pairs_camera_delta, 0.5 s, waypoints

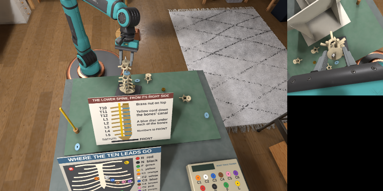R -93 -174 912, -11 82 56, -98 -18 7, 43. Base. Camera 989, 4 -53 -84

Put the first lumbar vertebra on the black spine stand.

position x=-2 y=+32 z=+51 rotation rx=+0.0 ry=+0.3 rz=-0.3 grip=-4 | base forward=+0 left=+0 turn_left=+0.0
